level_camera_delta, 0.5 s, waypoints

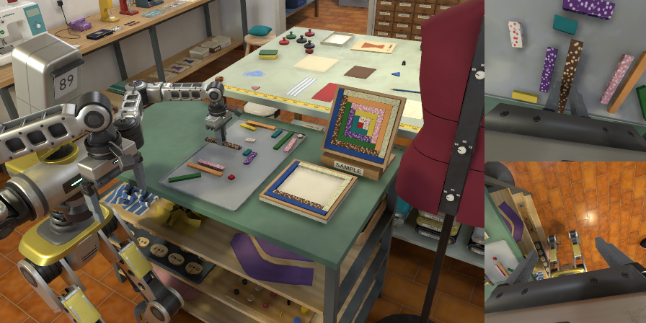R -302 558 711, 0 100 0, -57 0 -82, 110. L -151 874 1447, 0 100 0, -53 0 -85, 18. Base. Camera 927, -4 56 83, 100 8 0

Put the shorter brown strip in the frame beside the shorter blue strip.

R500500500 L552464451500464500482 B500500500
